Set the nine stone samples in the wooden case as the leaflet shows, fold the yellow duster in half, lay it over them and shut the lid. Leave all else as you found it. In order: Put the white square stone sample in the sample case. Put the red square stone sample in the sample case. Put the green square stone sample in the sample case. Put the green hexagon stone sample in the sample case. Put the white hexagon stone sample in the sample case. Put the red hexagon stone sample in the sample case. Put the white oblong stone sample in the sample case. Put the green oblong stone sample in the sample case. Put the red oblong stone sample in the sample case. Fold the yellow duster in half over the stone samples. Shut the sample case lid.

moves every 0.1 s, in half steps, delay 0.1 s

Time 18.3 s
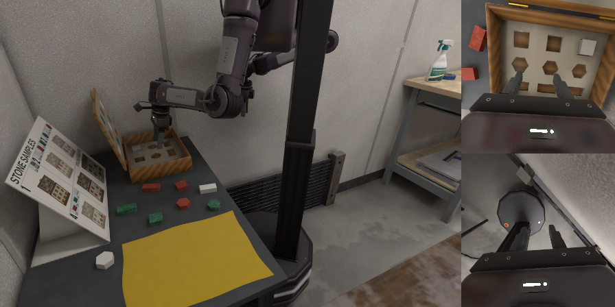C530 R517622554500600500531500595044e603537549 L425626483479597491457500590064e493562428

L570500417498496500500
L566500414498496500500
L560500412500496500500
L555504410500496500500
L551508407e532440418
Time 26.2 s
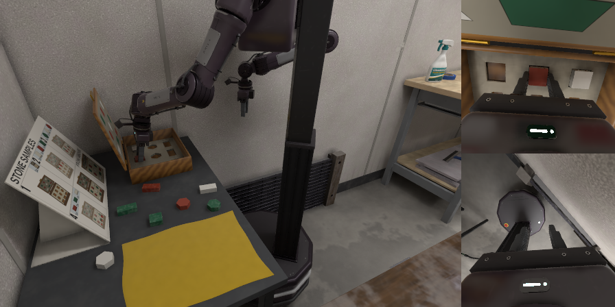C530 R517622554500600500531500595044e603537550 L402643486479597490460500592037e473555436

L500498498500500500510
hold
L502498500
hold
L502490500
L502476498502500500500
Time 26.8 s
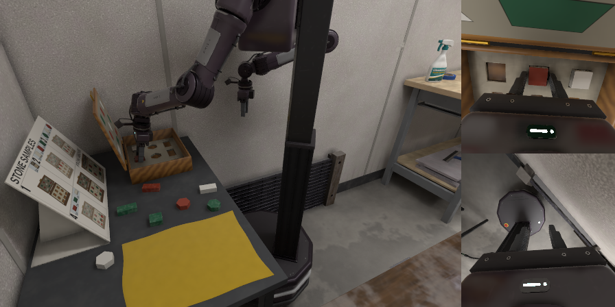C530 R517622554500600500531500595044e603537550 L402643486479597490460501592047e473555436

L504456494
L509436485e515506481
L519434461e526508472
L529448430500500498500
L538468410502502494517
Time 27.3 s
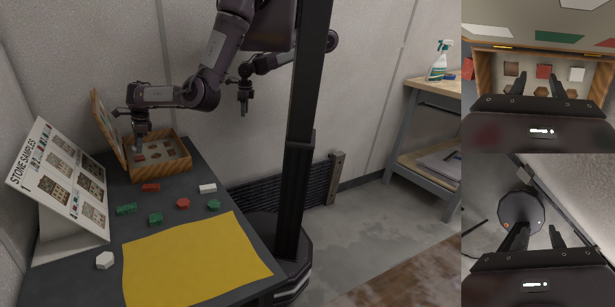C530 R517622554500600500531500595044e603537550 L404629481479597492460499592047e477557431

L543486401503504492500
L543498399503504492500
L543502401503504492500e541496457
L543502401503504490500e535492454
L543504403503504490500
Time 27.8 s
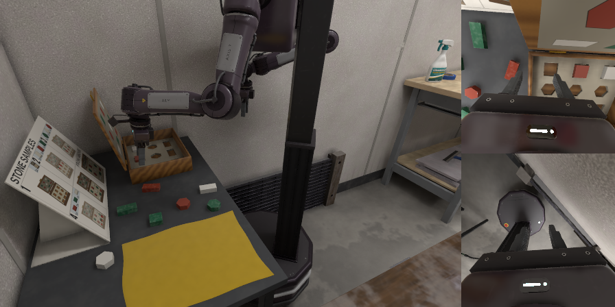C530 R517622554500600500531500595044e603537549 L415626454485599495464499593064e492559419

L543506403503504492500
L543508403503504492500
L545510403503504490500
L543512403503504490500
L543514403501504492500
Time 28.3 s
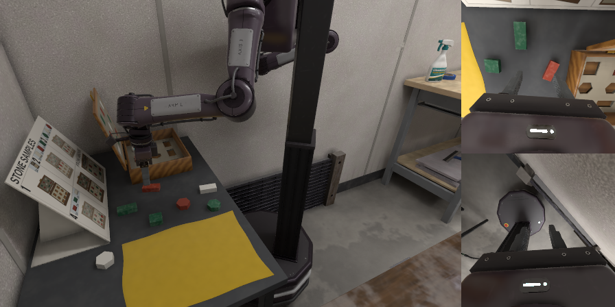C530 R517622554500600500531500595044e603537549 L427628427494600499467499595064e502554406

L543514405501504492500
L540518411502504494500
L538524420502502496500
L528528440
L517528465498500498500
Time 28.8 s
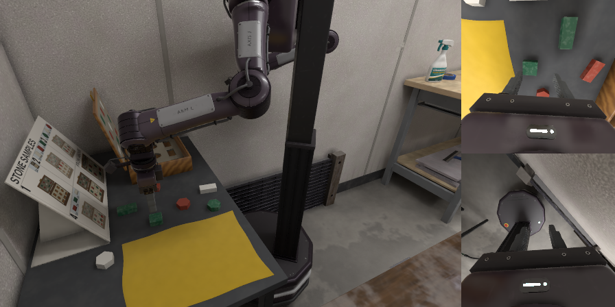C530 R517622554500600500531500595044e603537549 L437634402500600501470499595064e509546396

L507522484
hold
L502500502
hold
hold
hold
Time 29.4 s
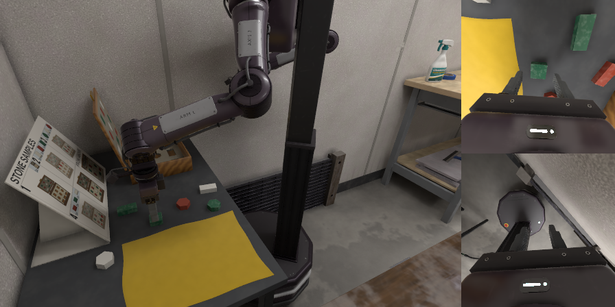C530 R517622554500600500531500595044e603537549 L438638399500600500470500595064e510546395

hold
L502498504
hold
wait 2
L502510502
L500520502
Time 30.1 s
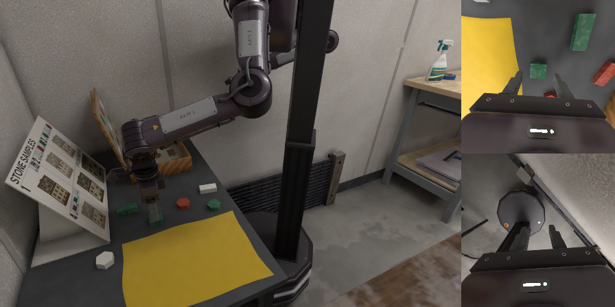C530 R517622554500600500531500595044e603537549 L438638399500600500470500595064e510546395

L500526502
L500528502500500502500
L502524502
L502514500
L502506500
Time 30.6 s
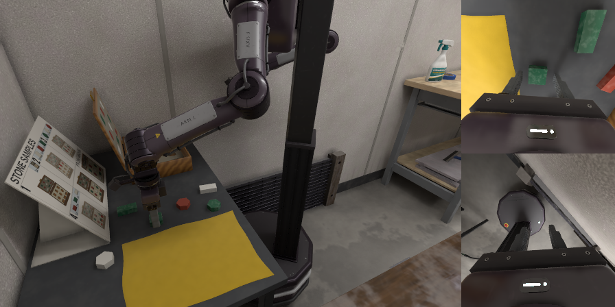C530 R517622554500600500531500595044e603537549 L438645400500600500470500596064e509547397

hold
hold
L502498502500500500468
hold
hold
hold
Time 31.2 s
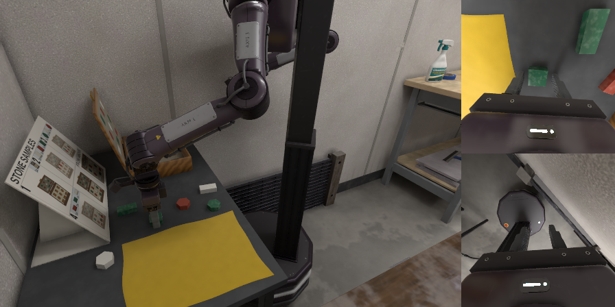C530 R517622554500600500531500595044e603537549 L438646399500600500470500595050e508547397

hold
hold
L502496500
L502484500500500500494
L500468504
L495448516
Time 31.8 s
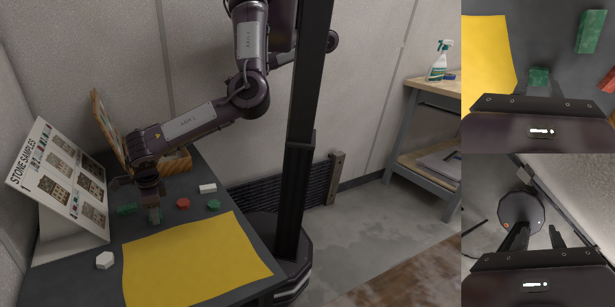C530 R517622554500600500531500595044e603537549 L438644400500600500470500595037e509547397

L490436531
L480438557
L468446578500498500500e463508511
L464450588500496500500e446496500
L464452588500496500500e432484491
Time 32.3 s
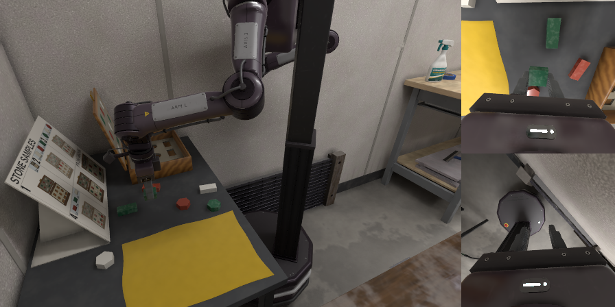C530 R517622554500600500531500595044e603537549 L432629414499600500469500595037e506548397

L466454588500496500500e424478493
L466456590502496500500e414468494
L465460592502494500500e406458497
L466464590500494500500e403456509
L465470592500494500500e406462525
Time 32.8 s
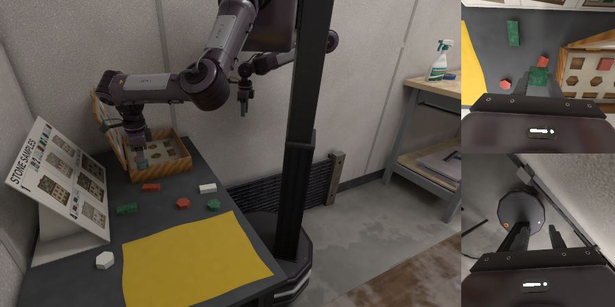C530 R517622554500600500531500595044e603537550 L422618438499600500465500594037e484541396

L465480594e413472540
L463492596502496500500e422484555
L466508590500496500500e431490563
L475542566500496500500e454500557
L485574539e483516545
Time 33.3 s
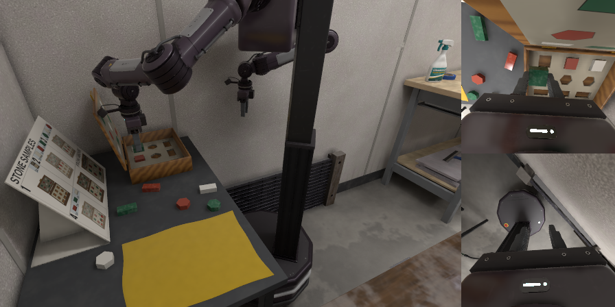C530 R517622554500600500531500595044e603537550 L412617463500600500461500592037e461534408

L497586516
L502580504
L504562498
L504540498
L502518500
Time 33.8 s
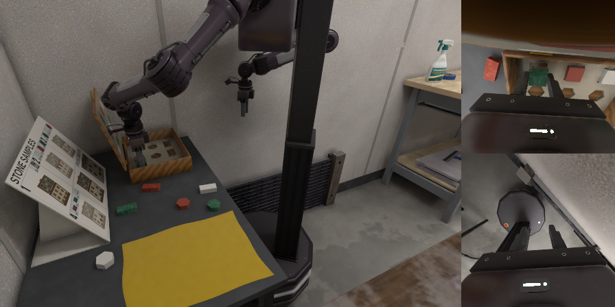C530 R517622554500600500531500595044e603537550 L410637466500600500461500592037e460539417

hold
hold
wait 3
L504502502500498500500
L506508502
L506512500500498500500
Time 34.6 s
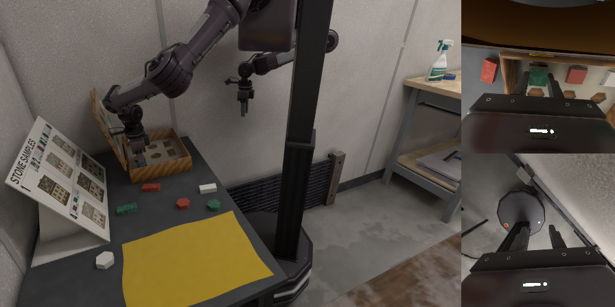C530 R517622554500600500531500595044e603537550 L410639466500600500460500592037e460540418

L504514500
L502512500
L502508502
L502506500
L504504500
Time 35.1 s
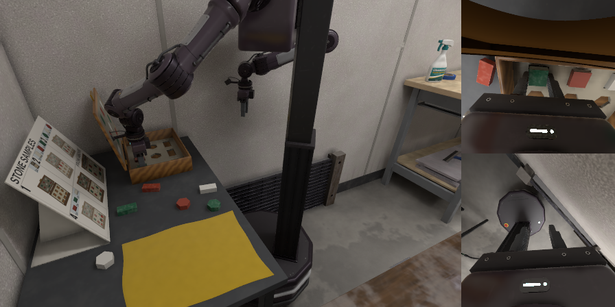C530 R517622554500600500531500595044e603537550 L411642466500600500459500591037e461541419

hold
hold
L504498500500500500510
hold
hold
hold
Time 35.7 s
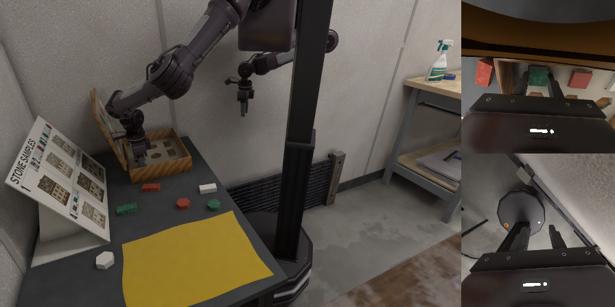C530 R517622554500600500531500595044e603537550 L411643466500600500459500591041e461541419

L502496500
L500484500
L500468500
L502446500
L512430501
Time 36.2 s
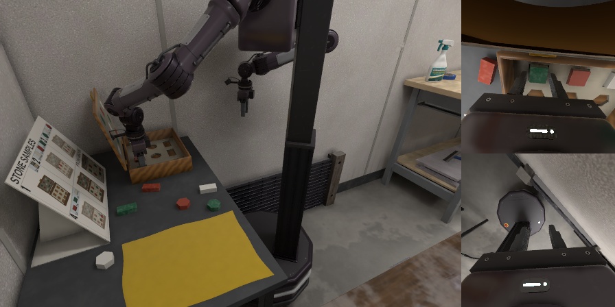C530 R517622554500600500531500595044e603537550 L411640466500600500459500591047e461540418

L540432501498500502500
L572448499498502502519
L592472497498506504500
L601492491498506506500
L603500483498508506500
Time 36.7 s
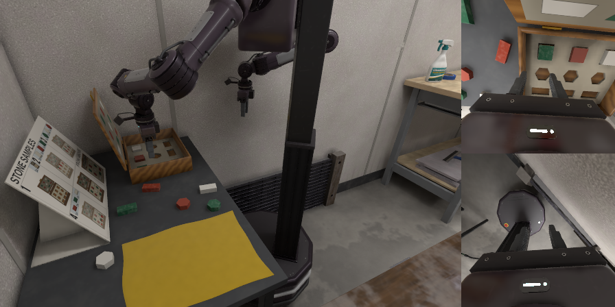C530 R517622554500600500531500595044e603537550 L424625466497600499461500592047e466537407

L600502477498508506500
L598504469498508506500
L595504461497508508500
L590504452497508508500
L586506444498508506500
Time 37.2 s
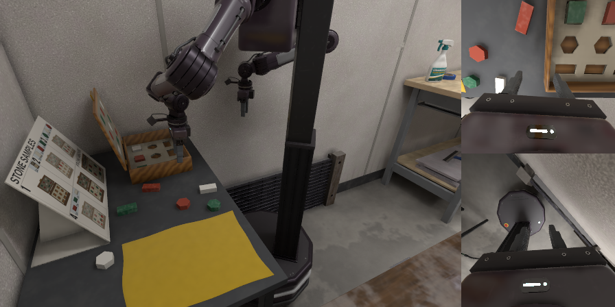C530 R517622554500600500531500595044e603537549 L451626458491600497468500595066e478532391

L579508437499508508500
L573510431499508508500
L566512424499508508500
L558512420499508508500
L548512413497506508500
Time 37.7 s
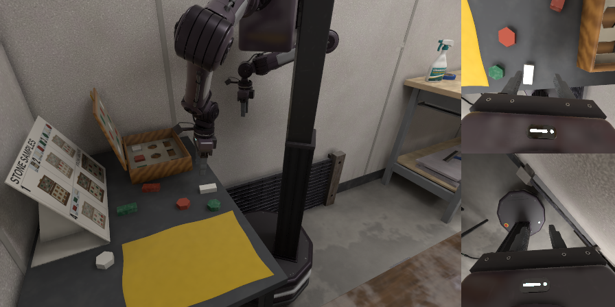C530 R517622554500600500531500595044e602537549 L472629440484599496476500597066e486513378

L542512413497506508500
L534518418500506506500
L525526430500504504500
L515528457
L507526482
